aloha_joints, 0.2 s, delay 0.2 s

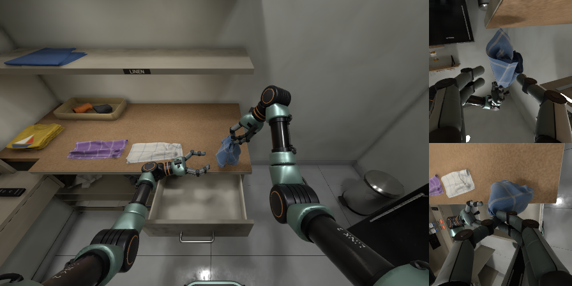R joints 46 -6 77 25 -112 110, 629 -88 1014, 10 46 -88, -5 -88 -47, 0, tips 0 -9 145, 12 1 147, -12 2 146. L joints 25 4 54 96 -76 160, 603 47 904, 28 -96 0, 95 28 14, 55, tips 0 37 145, 12 -35 147, -12 -36 147. Torso joints 726. Base. Head 0 45. Camera 136 0 1490, 70 0 -71, 0 -100 0
[0.433, 0.065, 0.938, 1.680, -1.332, 2.796, 0.44, 0.000, 0.037, 0.145, 0.012, -0.035, 0.147, -0.012, -0.036, 0.147, 0.805, -0.099, 1.341, 0.436, -1.962, 1.919, 0.00, 0.000, -0.009, 0.145, 0.012, 0.001, 0.147, -0.012, 0.002, 0.146, 0.726, 0.000, 0.000, 0.000, 0.002, 0.787]

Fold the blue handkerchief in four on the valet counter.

[0.422, 0.074, 0.927, 1.748, -1.352, 2.763, 0.44, 0.000, 0.037, 0.145, 0.012, -0.036, 0.147, -0.012, -0.036, 0.147, 0.814, -0.075, 1.381, 0.538, -1.985, 2.000, 0.00, 0.000, 0.015, 0.131, 0.012, -0.018, 0.135, -0.012, -0.015, 0.137, 0.726, 0.000, 0.000, 0.000, 0.002, 0.788]
